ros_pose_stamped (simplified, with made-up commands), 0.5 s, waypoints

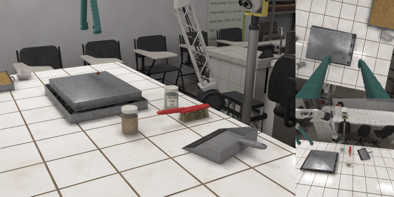R 722 -251 357, -1 -1 -100, 13 -99 1, 158. Camera 1248 1643 609, -40 -86 -33, -91 42 -1
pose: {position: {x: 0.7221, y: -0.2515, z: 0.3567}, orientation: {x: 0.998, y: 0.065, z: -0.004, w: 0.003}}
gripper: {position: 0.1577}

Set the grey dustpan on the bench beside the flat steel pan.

pose: {position: {x: 0.6890, y: -0.1268, z: 0.3322}, orientation: {x: 0.986, y: 0.169, z: -0.001, w: 0.002}}
gripper: {position: 0.0907}
